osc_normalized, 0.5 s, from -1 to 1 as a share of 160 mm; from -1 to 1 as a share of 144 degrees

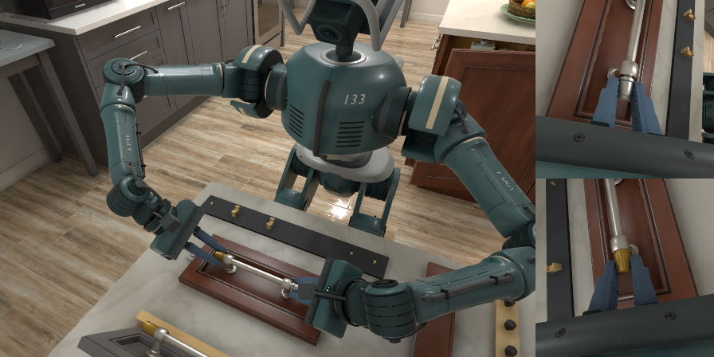R 450 -95 47, -22 70 -68, 96 2 -28, 17. L 446 90 49, -25 -71 -66, -92 -4 39, 17. Base. Camera 785 215 627, -67 -37 -65, -47 88 -2

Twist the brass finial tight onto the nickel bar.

[0.009, 0.007, 0.004, -0.004, 0.236, -0.002, 0.52, -0.007, 0.006, 0.000, 0.006, -0.238, 0.001, 0.51, 0.000, 0.000, 0.000]
